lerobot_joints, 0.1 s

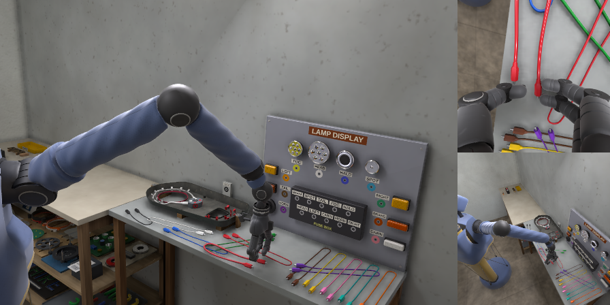R joints 35 133 -87 97 -43 28 106, 57 -1000 32, 0 0 -100, 79 -61 0, 23, tips 0 -23 158, 15 22 160, -15 22 160. Torso joints 594. Base. Camera -1272 -596 832, 94 -19 -28, -19 -98 4
{"j1.pos": 34.5, "j2.pos": 132.5, "j3.pos": -87.2, "j4.pos": 97.0, "j5.pos": -42.5, "j6.pos": 28.4, "j7.pos": 106.1, "grip.pos": 15, "thumb_x.pos": 0.0, "thumb_y.pos": -23.4, "thumb_z.pos": 158.3, "index_x.pos": 15.2, "index_y.pos": 22.1, "index_z.pos": 160.1, "middle_x.pos": -15.2, "middle_y.pos": 21.8, "middle_z.pos": 159.7, "t1.pos": 593.7, "forward.pos": 0.0, "left.pos": 0.0, "turn_left.pos": 0.0}

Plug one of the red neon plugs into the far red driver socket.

{"j1.pos": 35.8, "j2.pos": 134.5, "j3.pos": -87.7, "j4.pos": 101.1, "j5.pos": -42.7, "j6.pos": 26.4, "j7.pos": 108.5, "grip.pos": 15, "thumb_x.pos": 0.0, "thumb_y.pos": -23.4, "thumb_z.pos": 158.3, "index_x.pos": 15.2, "index_y.pos": 21.8, "index_z.pos": 160.3, "middle_x.pos": -15.2, "middle_y.pos": 22.3, "middle_z.pos": 160.2, "t1.pos": 593.7, "forward.pos": 0.0, "left.pos": 0.0, "turn_left.pos": 0.0}
